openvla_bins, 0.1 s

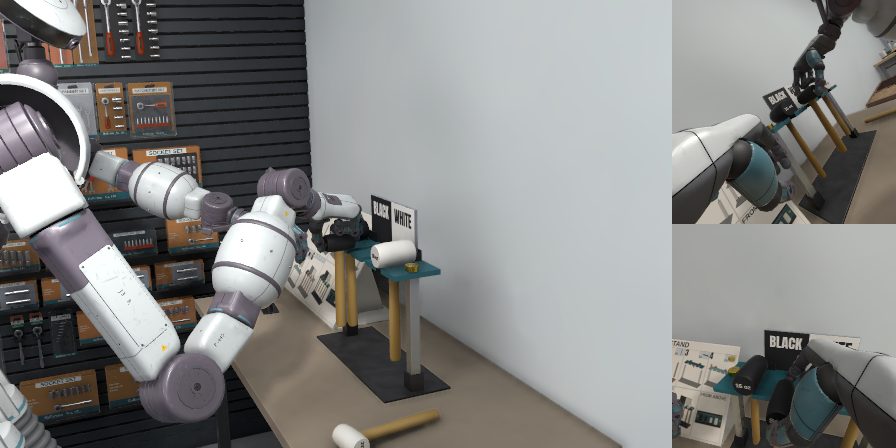R 9 35 1642, 6 69 72, 93 -30 21, 43, tips 22 13 154, 21 98 155, 9 56 78. L -113 93 1853, 57 82 -1, -76 53 38, 20, tips 22 -38 153, 30 -78 155, 6 -78 155. Base. Camera 693, -4 -98 -22

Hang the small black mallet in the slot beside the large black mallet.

128 128 128 128 128 128 61 128 128 128 128 128 128 128 128 128 128 128 128 128 128 128 42 128 128 128 128 128 128 128 128 128 128 128 128
